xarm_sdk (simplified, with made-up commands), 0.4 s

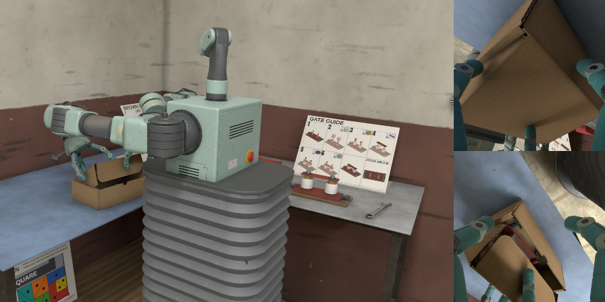R 371 -85 122, 17 -2 -99, -39 92 -8, 100, tips 0 -58 147, 50 29 147, -51 28 147. L 507 28 106, -60 -17 -79, 78 -33 -53, 131, tips 0 73 146, 62 -36 147, -66 -36 146. Base. Camera -613 1065 590, 47 -85 -25, -87 -50 6
right.set_servo_cartesian([371.1, -84.5, 121.7, -175.2, 8.3, -156.2])
right.set_gripper_position(599)
right.move_thumb(0.0, -57.7, 146.6)
right.move_index(50.0, 29.0, 146.6)
right.move_middle(-51.4, 28.3, 147.0)
left.set_servo_cartesian([506.6, 27.8, 105.8, -146.2, 19.1, 79.6])
left.set_gripper_position(782)
left.move_thumb(0.0, 73.1, 146.4)
left.move_index(61.6, -36.4, 146.8)
left.move_middle(-66.2, -36.1, 146.0)
base.move(0.0, 0.0, 0.0)

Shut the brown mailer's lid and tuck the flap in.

right.set_servo_cartesian([359.6, -82.2, 102.1, -175.2, 8.5, -156.5])
right.set_gripper_position(615)
right.move_thumb(0.0, -57.5, 146.6)
right.move_index(50.9, 29.0, 146.6)
right.move_middle(-56.3, 26.6, 146.4)
left.set_servo_cartesian([499.9, 28.5, 96.5, -155.4, 8.9, 71.9])
left.set_gripper_position(771)
left.move_thumb(0.0, 73.3, 146.4)
left.move_index(62.0, -36.4, 146.8)
left.move_middle(-59.4, -38.6, 147.1)
base.move(0.0, 0.1, 0.0)
